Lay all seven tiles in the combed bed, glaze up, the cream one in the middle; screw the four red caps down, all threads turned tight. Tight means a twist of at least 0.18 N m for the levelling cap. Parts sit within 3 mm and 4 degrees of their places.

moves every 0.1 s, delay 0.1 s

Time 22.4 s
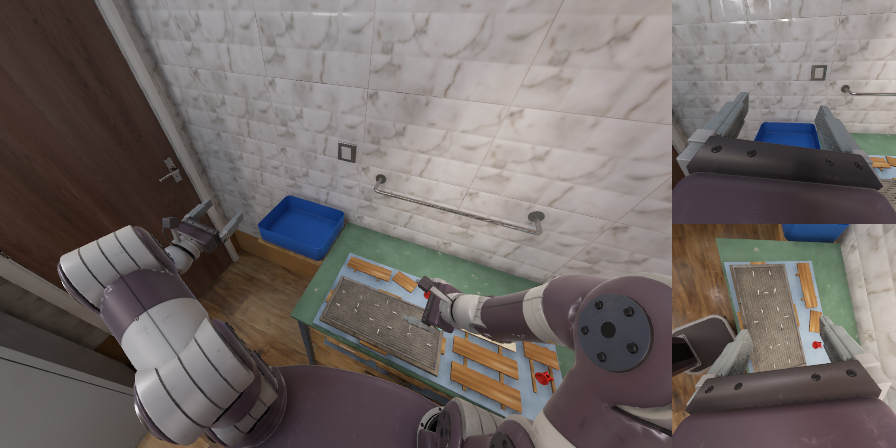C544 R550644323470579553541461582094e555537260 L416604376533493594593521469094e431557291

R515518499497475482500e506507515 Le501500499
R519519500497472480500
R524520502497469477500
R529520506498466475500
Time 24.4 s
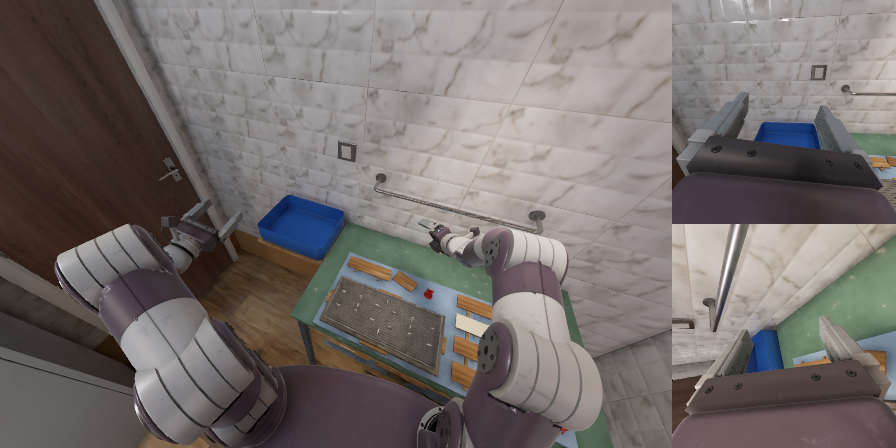C544 R583654398483551584566569471094e574573305 L416603376533493594593521469094e431556290

R473510495513456468500
R481514488512461472500
R488516484510466476500
R494517481507471480500
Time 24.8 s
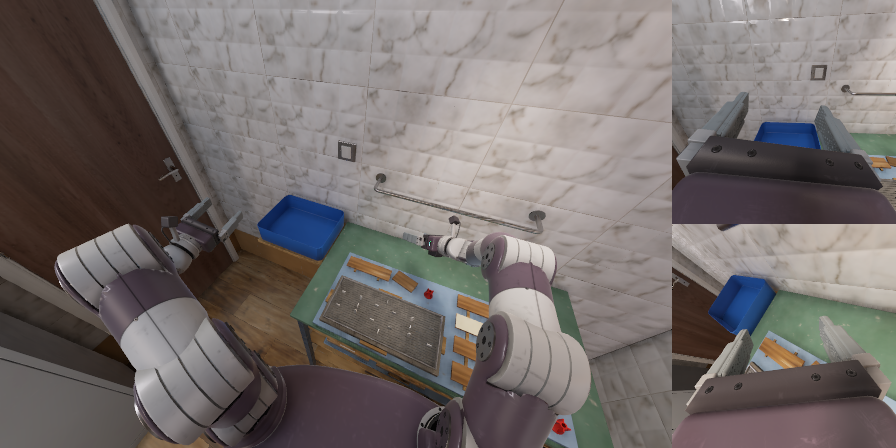C544 R571660395453551572588526539094e579582309 L416603376533494594593521469094e431557290

R499517481505475483500
R502515483504480486500
R502512485503484489500
R502509488502488492500
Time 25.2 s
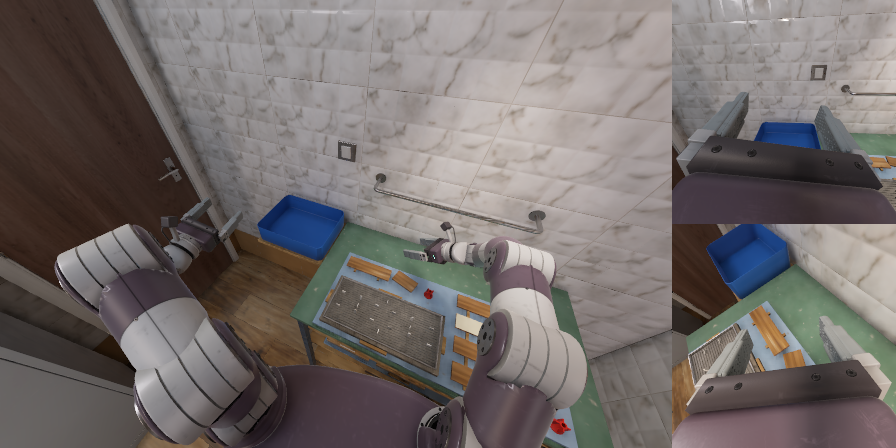C544 R571667389445558560576506564094e581585309 L416603376533493594593521469094e431557290

R502505492501492495500
R501502495
hold
R500499499500500500500
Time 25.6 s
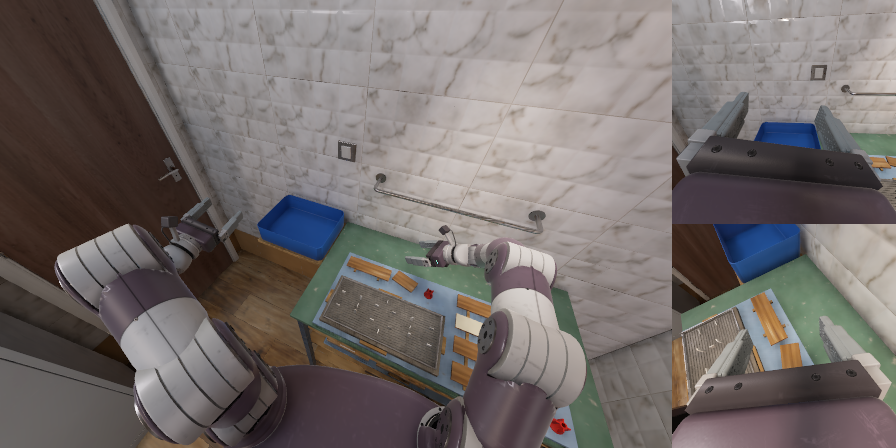C544 R572669386443561555570500572094e583586309 L416603376533493594593521469094e431557290

hold
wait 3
R500498498
hold
hold
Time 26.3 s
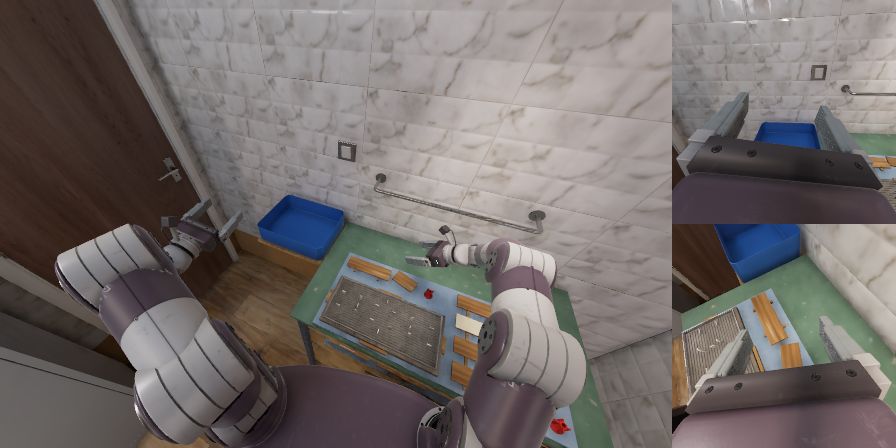C544 R572669386443561555570500572094e583586309 L416603376533493594593521469094e431557290

hold
R500500499 L500501499
R500505499e500506500 L500506499e500507501
R500513499e500514500 L500512499e500514500
R500519499e500520500 L501518499e500519500
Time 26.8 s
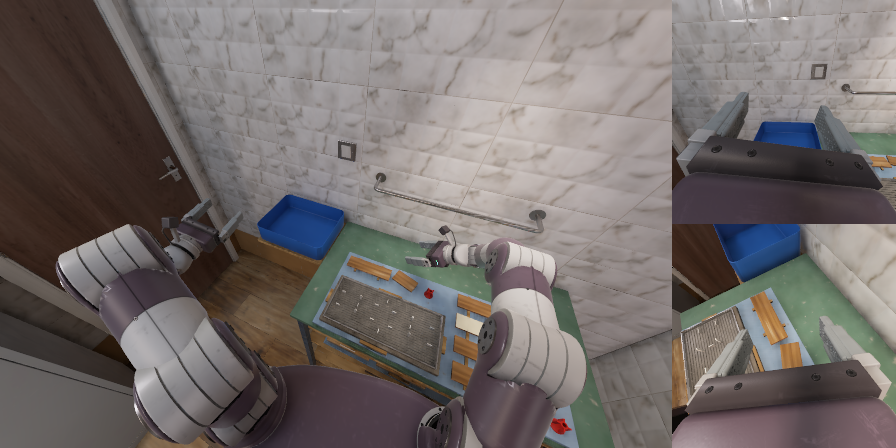C544 R572669386443561555570500572094e583586310 L416604376533493594593521469094e431557291

R500523499e500523501 L501523499e498522502
R500523499e500523501 L500523498e498523502
R500522499e500523500 L500522498e499522501
R500520499e500521500 L500520499e500522500
